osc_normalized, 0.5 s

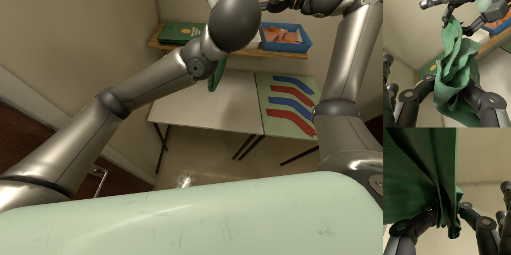R 731 -269 1507, 71 71 -6, 3 5 100, 1, tips 0 -11 146, 23 78 145, 0 7 148, -23 78 145. L 574 -173 1505, 92 -31 -23, -39 -67 -64, 1, tips 0 13 145, 23 -78 145, 0 -7 148, -23 -78 145. Base. Head -6 59. Camera 125 -10 1653, 51 -6 -86, -11 -99 0

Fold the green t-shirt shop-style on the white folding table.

[-0.010, 0.002, 0.006, 0.000, 0.000, 0.000, 1.00, 0.000, 0.000, 0.000, 0.000, 0.000, 0.000, 0.000, 0.000, 0.000, 0.000, 0.000, 0.000, -0.014, 0.004, 0.006, 0.000, 0.000, 0.000, 1.00, 0.000, 0.000, 0.000, 0.000, 0.000, 0.000, 0.000, 0.000, 0.000, 0.000, 0.000, 0.000, 0.000, 0.000, 0.000, 0.000, 0.000]
